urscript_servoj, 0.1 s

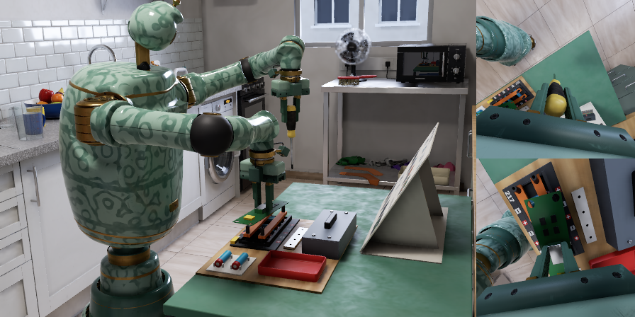R joints 99 19 -98 107 -124 98 -15, 425 -26 97, 1 1 -100, 96 -28 0, 23. L joints 117 62 -87 113 -126 136 131, 431 311 274, -3 4 -100, 78 63 1, 29. Torso joints 276. Base. Camera 768 -1375 568, -28 93 -24, 96 28 -3
servoj([1.7257, 0.3239, -1.7087, 1.8664, -2.1615, 1.7140, -0.2648]) # right
rq_move(201) # right
servoj([2.0418, 1.0887, -1.5100, 1.9727, -2.2077, 2.3729, 2.2824]) # left
rq_move(188) # left
set_torso([0.276])
set_base([0.000, 0.000, 0.0000])

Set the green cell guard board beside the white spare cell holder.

servoj([1.6878, 0.4956, -1.6850, 1.9637, -2.2120, 1.7504, -0.1087]) # right
rq_move(255) # right
servoj([2.0413, 1.0895, -1.5106, 1.9735, -2.2084, 2.3726, 2.2821]) # left
rq_move(211) # left
